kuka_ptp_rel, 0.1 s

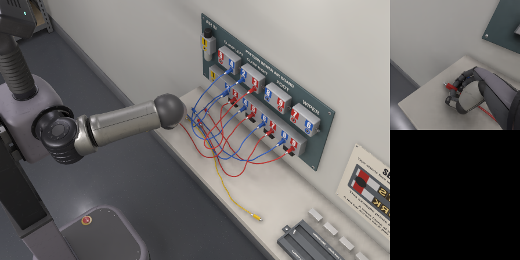R joints 98 22 33 97 -25 19 2, 497 21 -2, -10 52 -85, 98 19 0, 1, tips 15 29 89, 16 48 90, 5 37 60, -9 34 53. Torso joints 774. Base. Camera -62 -953 1269, 36 52 -77, 80 -60 -4

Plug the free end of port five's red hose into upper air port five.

PTP_REL {A1 0.09, A2 0.01, A3 -0.02, A4 0.06, A5 0.04, A6 -0.02, A7 -0.01}
GRIP(0.0)
SET_thumb({thumb_x -0.5, thumb_y -2.1, thumb_z 1.3})
SET_index({index_x -0.6, index_y 1.8, index_z 1.3})
SET_ring({ring_x 0.0, ring_y -0.1, ring_z -1.6})
